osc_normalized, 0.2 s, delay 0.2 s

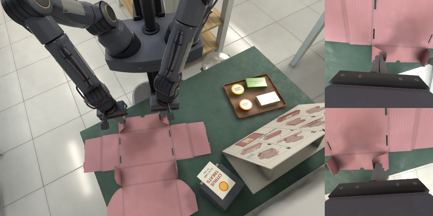R 415 -180 66, 0 13 -99, 1 -99 -13, 0. L 415 4 65, 1 -13 -99, 2 -99 13, 0. Base. Camera 835 21 886, -48 -2 -87, 11 99 -8

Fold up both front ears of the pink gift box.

[-0.111, -0.031, 0.036, -0.038, 0.004, -0.002, 1.00, 0.183, 0.031, 0.026, 0.052, -0.073, -0.002, 0.32, 0.000, 0.000, 0.000]
